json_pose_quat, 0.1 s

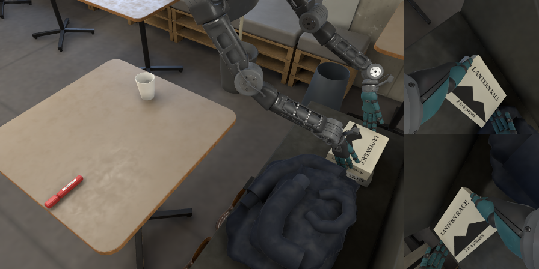R 629 -10 543, 18 93 -32, 36 -37 -86, 29, tips 55 104 74, 27 143 98, 5 154 101, -17 145 97. L 644 148 552, 9 -95 -31, -40 -32 86, 28, tips 56 -104 74, 26 -141 100, 4 -154 102, -18 -145 97. Base. Camera 624 -1078 1507, -40 56 -72, 82 58 0
{"right": {"position": [0.629, -0.010, 0.543], "rotation": [0.555, -0.807, -0.098, -0.178], "gripper": 0.029, "thumb": [0.055, 0.104, 0.074], "index": [0.027, 0.143, 0.098], "middle": [0.005, 0.154, 0.101], "ring": [-0.017, 0.145, 0.097]}, "left": {"position": [0.644, 0.148, 0.552], "rotation": [0.567, 0.797, -0.141, 0.155], "gripper": 0.028, "thumb": [0.056, -0.104, 0.074], "index": [0.026, -0.141, 0.100], "middle": [0.004, -0.154, 0.102], "ring": [-0.018, -0.145, 0.097]}, "base": [0.000, 0.000, 0.000]}

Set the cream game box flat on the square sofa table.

{"right": {"position": [0.628, 0.008, 0.541], "rotation": [0.555, -0.807, -0.098, -0.177], "index": [0.026, 0.144, 0.096], "middle": [0.005, 0.153, 0.102], "ring": [-0.017, 0.145, 0.098]}, "left": {"position": [0.642, 0.131, 0.549], "rotation": [0.566, 0.798, -0.140, 0.154], "thumb": [0.055, -0.104, 0.074], "index": [0.027, -0.143, 0.098], "middle": [0.004, -0.153, 0.102], "ring": [-0.018, -0.144, 0.098]}}
